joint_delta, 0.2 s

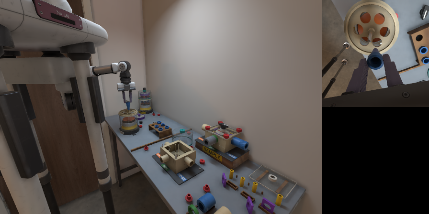R joints -44 100 71 133 70 97 59, 541 -135 238, 0 0 -100, 48 -87 0, 28. Torso joints 673. Base. Camera -359 -485 491, 94 13 -31, 13 -99 -2

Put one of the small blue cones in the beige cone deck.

R448485511516514499569498 T499 B500500500
